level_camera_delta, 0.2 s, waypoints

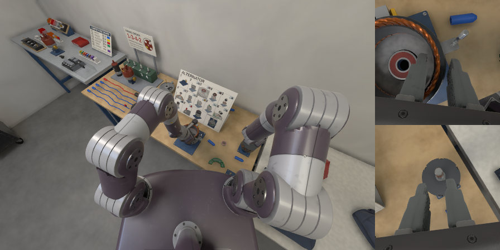R 346 649 325, 44 83 34, 61 1 -79, 24. L 40 764 385, 45 86 25, 45 1 -89, 29. Base. Head 0 58. Camera 872, 0 85 53, 100 0 0

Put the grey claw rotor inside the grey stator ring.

R500500500 L500494500 B500500500
